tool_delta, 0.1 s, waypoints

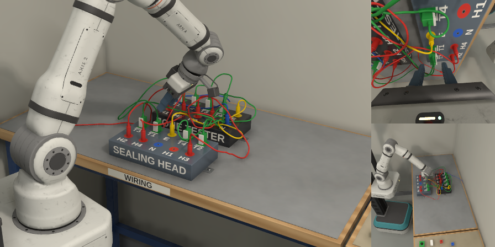R -42 666 1507, -48 83 27, -50 -1 -86, 40. Base. Camera 805, 1 43 90, 100 -2 0

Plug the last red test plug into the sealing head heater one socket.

R468502492494505507484 B500500500
